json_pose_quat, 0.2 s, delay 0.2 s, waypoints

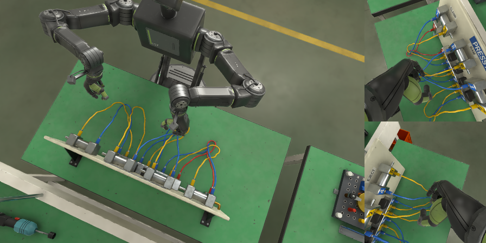R 472 -122 1148, 39 51 -77, 1 -83 -55, 24, tips 16 20 106, 16 75 107, 6 43 74, -10 40 66, -21 39 59. L 485 201 1157, 39 -52 -76, 0 -83 56, 15, tips 17 -26 106, 17 -68 108, 6 -44 74, -10 -40 66, -21 -39 59. Base. Camera 640 328 2110, -22 -9 -97, -39 92 0
{"right": {"position": [0.472, -0.122, 1.148], "rotation": [0.285, -0.938, 0.053, -0.190], "gripper": 0.024, "thumb": [0.016, 0.020, 0.106], "index": [0.016, 0.075, 0.107], "middle": [0.006, 0.043, 0.074], "ring": [-0.010, 0.040, 0.066], "little": [-0.021, 0.039, 0.059]}, "left": {"position": [0.485, 0.201, 1.157], "rotation": [0.289, 0.937, 0.060, 0.189], "gripper": 0.015, "thumb": [0.017, -0.026, 0.106], "index": [0.017, -0.068, 0.108], "middle": [0.006, -0.044, 0.074], "ring": [-0.010, -0.040, 0.066], "little": [-0.021, -0.039, 0.059]}, "base": [0.000, 0.000, 0.000]}

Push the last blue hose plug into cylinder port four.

{"done": true}
